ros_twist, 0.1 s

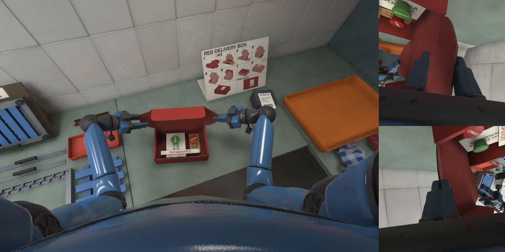R 521 -171 184, 35 75 -57, -91 42 0, 2. L 534 182 182, 35 -74 -58, 91 42 1, 39. Base. Head -5 61. Camera 95 -6 888, 49 -4 -87, -8 -100 0

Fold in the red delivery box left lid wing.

right_twist: {linear: {x: 0.000, y: 0.000, z: 0.000}, angular: {x: 0.00, y: 0.00, z: 0.00}}
right_gripper: {position: 0.001}
left_twist: {linear: {x: -0.038, y: -0.017, z: 0.006}, angular: {x: 0.03, y: -0.01, z: 0.01}}
left_gripper: {position: 0.000}
cmd_vel: {linear: {x: 0.000, y: 0.000}, angular: {z: 0.00}}
head: {pan: 0.00, tilt: 0.00}
